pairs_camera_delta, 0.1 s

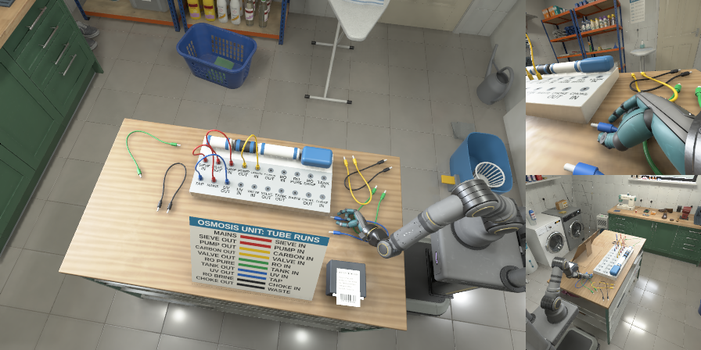R 294 167 1246, -79 11 60, 22 -87 45, 13, tips 14 22 105, 13 58 105, 5 36 62. Base. Camera 1191, 2 -45 -89

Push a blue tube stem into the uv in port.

position x=+0 y=+1 z=+1 rotation rx=-0.1 ry=+0.1 rz=-0.1 grip=-6 thumb thumb_x=-1 thumb_y=+4 thumb_z=+0 index index_x=-1 index_y=-5 index_z=+0 middle middle_x=+0 middle_y=+1 middle_z=+0
